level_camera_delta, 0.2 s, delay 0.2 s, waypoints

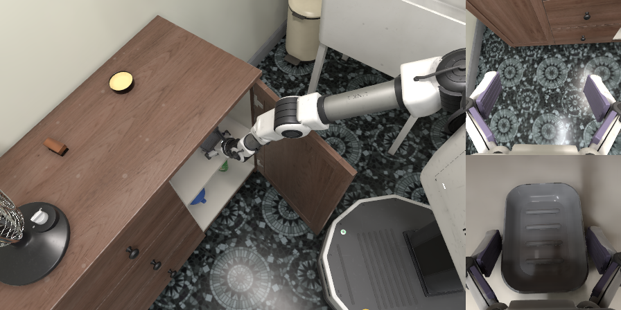R -184 1189 636, -62 63 47, 61 0 79, 96. L -102 758 -152, -68 68 26, 56 26 79, 96. Camera 1638, -7 90 44, 100 8 0

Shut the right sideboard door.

R515479488501500500500 L500500499500500500500
